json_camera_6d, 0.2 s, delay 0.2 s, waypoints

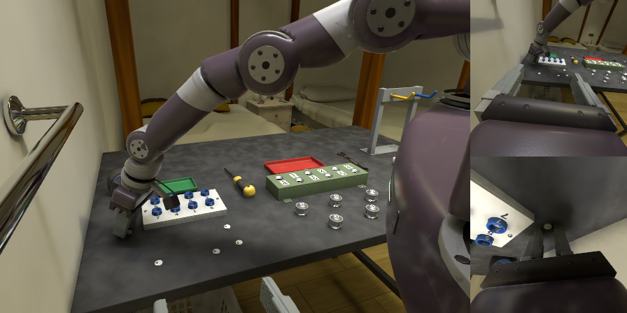R -249 158 651, -37 82 43, -21 37 -90, 25. L -15 141 268, -34 -29 89, 94 -5 35, 94. Camera 411, 0 -92 -38
{"right": {"position": [-0.249, 0.158, 0.651], "rotation": [0.905, 0.424, -0.039, -0.214, 0.373, -0.903], "gripper": 0.025}, "left": {"position": [-0.015, 0.141, 0.268], "rotation": [0.059, -0.955, -0.290, 0.937, -0.048, 0.346], "gripper": 0.094}}

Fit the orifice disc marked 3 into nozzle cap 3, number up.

{"right": {"position": [-0.249, 0.159, 0.651], "rotation": [0.904, 0.425, -0.044, -0.219, 0.372, -0.902], "gripper": 0.000}, "left": {"position": [-0.014, 0.141, 0.268], "rotation": [0.060, -0.955, -0.290, 0.937, -0.046, 0.347], "gripper": 0.094}}
